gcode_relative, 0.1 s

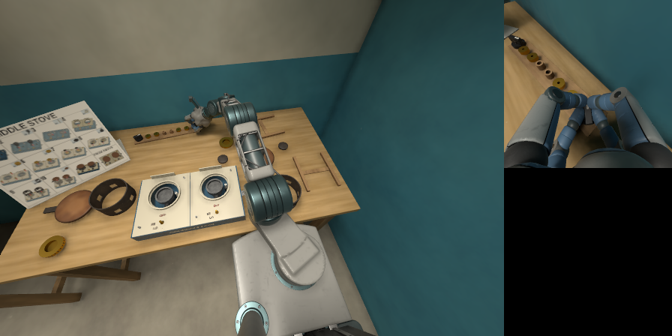R 832 333 51, 49 59 -64, 26 -80 -54, 14, tips 0 -14 154, 11 0 153, 0 19 156, -19 0 156. Base. Head -11 55. Camera 12 150 706, 56 -11 -82, -18 -98 0

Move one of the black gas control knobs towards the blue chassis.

G91 G1 X-18.3 Y4.1 Z5.5 A0.0 B0.0 C-1.5 S0.4
